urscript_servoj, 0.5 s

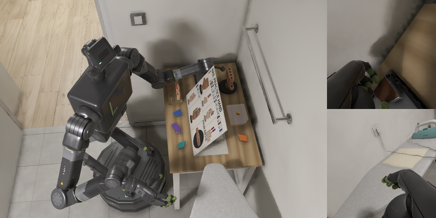R joints -1 47 14 137 -141 61 -93, 448 -283 294, 56 64 -52, 78 -62 8, 96, tips 15 -12 123, 21 106 124, 4 106 125, -13 107 122, -28 104 102. L joints 16 24 29 83 -27 -101 59, 311 617 18, -20 -3 -98, 24 -97 -2, 25, tips 17 -20 107, 16 -74 108, 7 -45 63, -10 -43 56, -22 -42 51. Torso joints 286. Base. Camera 671 -684 1525, -26 51 -82, 92 40 -5
servoj([-0.0149, 0.8259, 0.2485, 2.3948, -2.4659, 1.0609, -1.6220]) # right
rq_move(0) # right
set_thumb([0.015, -0.012, 0.123]) # right
set_index([0.021, 0.106, 0.124]) # right
set_middle([0.004, 0.106, 0.125]) # right
set_ring([-0.013, 0.107, 0.122]) # right
set_little([-0.028, 0.104, 0.102]) # right
servoj([0.2805, 0.4102, 0.5082, 1.4573, -0.4706, -1.7692, 1.0353]) # left
rq_move(189) # left
set_thumb([0.017, -0.020, 0.107]) # left
set_index([0.016, -0.074, 0.108]) # left
set_middle([0.007, -0.045, 0.063]) # left
set_ring([-0.010, -0.043, 0.056]) # left
set_little([-0.022, -0.042, 0.051]) # left
set_torso([0.286])
set_base([0.000, 0.000, 0.0000])

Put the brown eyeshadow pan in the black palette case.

servoj([-0.0140, 0.8260, 0.2476, 2.3948, -2.4666, 1.0614, -1.6216]) # right
servoj([0.2858, 0.4123, 0.5095, 1.4246, -0.4694, -1.7426, 1.0453]) # left
rq_move(230) # left
set_thumb([0.017, -0.028, 0.104]) # left
set_index([0.018, -0.065, 0.105]) # left
set_middle([0.007, -0.044, 0.064]) # left
set_ring([-0.011, -0.042, 0.056]) # left
set_little([-0.021, -0.041, 0.052]) # left
